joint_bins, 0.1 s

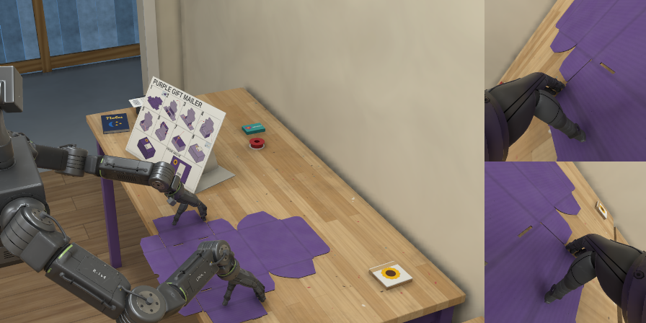R joints 47 37 -58 85 34 -66 42, 598 -210 796, -9 -5 -100, 100 1 -9, 81, tips 13 -11 103, 18 91 104, 3 91 105, -10 91 102, -24 88 86. L joints 47 37 -59 86 33 -67 44, 594 208 795, -9 5 -99, -100 -1 9, 81, tips 13 11 103, 17 -90 104, 4 -90 105, -10 -91 102, -24 -88 85. Torso joints 708. Base. Camera -15 -1616 2118, 35 79 -50, 92 -40 0

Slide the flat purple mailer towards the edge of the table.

124 132 128 138 126 125 133 255 128 128 128 128 128 128 128 128 128 128 128 128 128 128 128 124 132 128 137 126 125 133 255 128 128 128 128 128 128 128 128 128 128 128 128 128 128 128 128 128 128 128
